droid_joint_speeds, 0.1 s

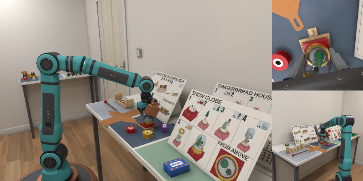R joints 53 2 108 0 70 61, 420 -477 862, 0 0 -100, 91 -42 0, 59. Camera -527 -1125 1366, 77 59 -26, 60 -80 -4

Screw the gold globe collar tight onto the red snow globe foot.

[-0.03, -0.01, 0.01, -0.07, -0.02, 2.18, 0.54]
